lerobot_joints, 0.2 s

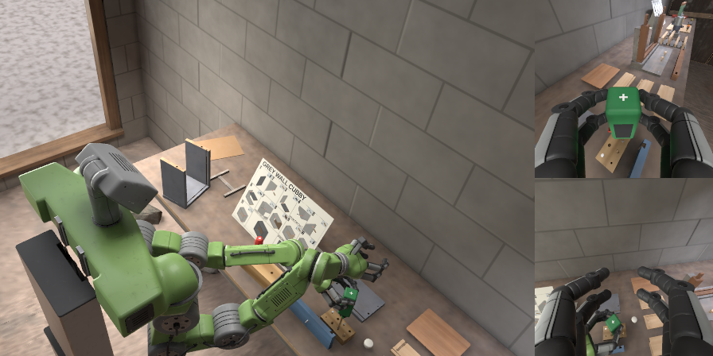R joints 30 -10 96 60 49 -99 109, 603 -412 1291, 89 -16 -42, -17 -99 0, 38, tips 18 -27 146, 18 27 147, -18 27 147, -18 -27 146. L joints -41 36 31 33 41 -50 70, 621 -373 1032, 41 -78 -47, -89 -46 -1, 35, tips 19 24 146, 18 -27 145, -18 -26 145, -18 25 146. Torso joints 722. Base. Camera -242 -780 2340, 53 52 -67, 75 -66 8
{"right_j1.pos": 30.3, "right_j2.pos": -10.2, "right_j3.pos": 96.1, "right_j4.pos": 59.7, "right_j5.pos": 48.9, "right_j6.pos": -98.7, "right_j7.pos": 108.6, "right_grip.pos": 30, "right_thumb_x.pos": 18.3, "right_thumb_y.pos": -27.1, "right_thumb_z.pos": 146.1, "right_index_x.pos": 18.4, "right_index_y.pos": 26.8, "right_index_z.pos": 146.9, "right_middle_x.pos": -18.4, "right_middle_y.pos": 26.8, "right_middle_z.pos": 147.0, "right_ring_x.pos": -18.4, "right_ring_y.pos": -27.1, "right_ring_z.pos": 146.3, "left_j1.pos": -40.7, "left_j2.pos": 35.6, "left_j3.pos": 30.8, "left_j4.pos": 33.1, "left_j5.pos": 41.3, "left_j6.pos": -49.7, "left_j7.pos": 70.3, "left_grip.pos": 27, "left_thumb_x.pos": 18.7, "left_thumb_y.pos": 23.9, "left_thumb_z.pos": 146.1, "left_index_x.pos": 18.4, "left_index_y.pos": -26.7, "left_index_z.pos": 145.1, "left_middle_x.pos": -18.4, "left_middle_y.pos": -25.8, "left_middle_z.pos": 145.2, "left_ring_x.pos": -18.4, "left_ring_y.pos": 24.9, "left_ring_z.pos": 145.8, "t1.pos": 722.0, "forward.pos": 0.0, "left.pos": 0.0, "turn_left.pos": 0.0}

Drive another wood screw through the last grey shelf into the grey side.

{"right_j1.pos": 30.3, "right_j2.pos": -10.1, "right_j3.pos": 96.1, "right_j4.pos": 59.6, "right_j5.pos": 48.9, "right_j6.pos": -98.7, "right_j7.pos": 108.6, "right_grip.pos": 30, "right_thumb_x.pos": 18.3, "right_thumb_y.pos": -27.7, "right_thumb_z.pos": 146.1, "right_index_x.pos": 18.4, "right_index_y.pos": 27.0, "right_index_z.pos": 146.9, "right_middle_x.pos": -18.4, "right_middle_y.pos": 26.8, "right_middle_z.pos": 146.9, "right_ring_x.pos": -18.4, "right_ring_y.pos": -27.2, "right_ring_z.pos": 146.2, "left_j1.pos": -40.7, "left_j2.pos": 35.6, "left_j3.pos": 31.4, "left_j4.pos": 33.0, "left_j5.pos": 41.1, "left_j6.pos": -50.6, "left_j7.pos": 71.1, "left_grip.pos": 16, "left_thumb_x.pos": 18.3, "left_thumb_y.pos": -13.2, "left_thumb_z.pos": 127.0, "left_index_x.pos": 17.4, "left_index_y.pos": 23.4, "left_index_z.pos": 115.1, "left_middle_x.pos": -19.4, "left_middle_y.pos": 25.2, "left_middle_z.pos": 111.2, "left_ring_x.pos": -19.4, "left_ring_y.pos": -24.1, "left_ring_z.pos": 115.8, "t1.pos": 721.9, "forward.pos": 0.0, "left.pos": 0.2, "turn_left.pos": 0.0}
